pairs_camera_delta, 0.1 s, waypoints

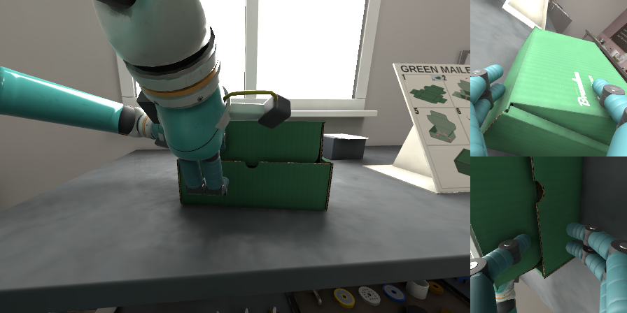R -26 9 272, 8 45 89, -8 89 -44, 39, tips 0 -29 145, 12 28 147, -12 28 147. L -41 -34 409, 96 23 -18, -9 -37 -93, 100, tips 0 59 146, 12 -58 147, -12 -58 147. Base. Camera 153, 0 -97 -23

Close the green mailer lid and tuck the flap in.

R: position x=+0 y=-3 z=-3 rotation rx=-3.0 ry=+0.4 rz=+0.6 grip=+5 thumb thumb_x=+0 thumb_y=-5 thumb_z=+1 index index_x=+0 index_y=+0 index_z=+0 middle middle_x=+0 middle_y=+0 middle_z=+0 | L: position x=+0 y=+1 z=+0 rotation rx=+0.1 ry=+0.1 rz=+0.1 grip=+1 thumb thumb_x=+0 thumb_y=+1 thumb_z=+0 middle middle_x=+0 middle_y=+1 middle_z=-1 | base forward=+0 left=+0 turn_left=+0.0
